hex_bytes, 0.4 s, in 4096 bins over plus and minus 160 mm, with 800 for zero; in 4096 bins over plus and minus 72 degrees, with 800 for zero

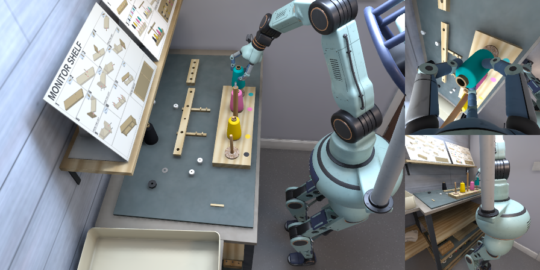R 79 1022 1123, -48 87 0, 81 45 -37, 45, tips 0 -29 145, 24 14 145, -30 16 146. Base. Camera 2053, -6 79 61, 100 8 0

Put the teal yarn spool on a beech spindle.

88090A9EB800800800CA0800800800800800800800800800800800800
